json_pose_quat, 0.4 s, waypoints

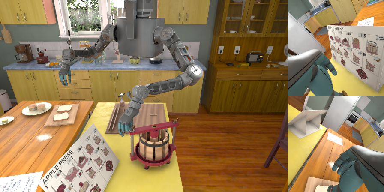R 391 -398 1202, 1 1 -100, 94 34 1, 36, tips 15 22 124, 24 72 126, 6 72 125, -10 40 66. L 585 252 1116, 0 0 -100, -99 14 0, 29, tips 13 -16 124, 15 -76 125, 7 -44 74, -10 -40 66. Base. Camera 1208 697 1692, -79 -43 -44, -48 88 0
{"right": {"position": [0.391, -0.398, 1.202], "rotation": [0.001, 0.575, 0.818, 0.007], "gripper": 0.036, "thumb": [0.015, 0.022, 0.124], "index": [0.024, 0.072, 0.126], "middle": [0.006, 0.072, 0.125], "ring": [-0.010, 0.040, 0.066]}, "left": {"position": [0.585, 0.252, 1.116], "rotation": [0.002, 0.656, -0.755, 0.000], "gripper": 0.029, "thumb": [0.013, -0.016, 0.124], "index": [0.015, -0.076, 0.125], "middle": [0.007, -0.044, 0.074], "ring": [-0.010, -0.040, 0.066]}, "base": [0.000, 0.000, 0.000]}

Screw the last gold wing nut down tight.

{"right": {"index": [0.023, 0.073, 0.126]}, "left": {"position": [0.585, 0.248, 1.116], "rotation": [0.002, 0.656, -0.755, 0.001], "gripper": 0.026, "thumb": [0.016, -0.020, 0.125]}, "base": [0.000, 0.000, -0.001]}
